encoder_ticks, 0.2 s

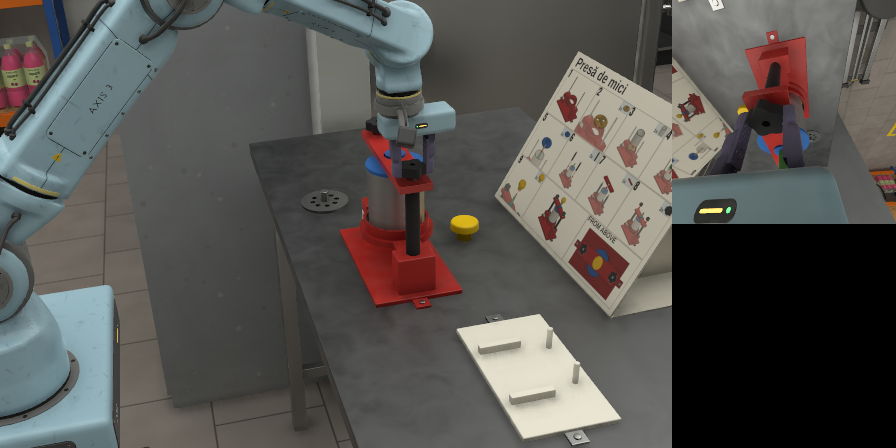R joints -12 38 6 81 -24 71 -93, 621 153 208, 0 0 -100, -100 -4 0, 36. Torso joints 529. Base. Camera 309 -951 736, 17 87 -47, 97 -22 -5
1915,2484,2117,2975,1772,2857,987,36,529,0,0,2048

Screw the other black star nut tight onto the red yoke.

1861,2488,2041,2966,1825,2861,1261,0,530,0,0,2048
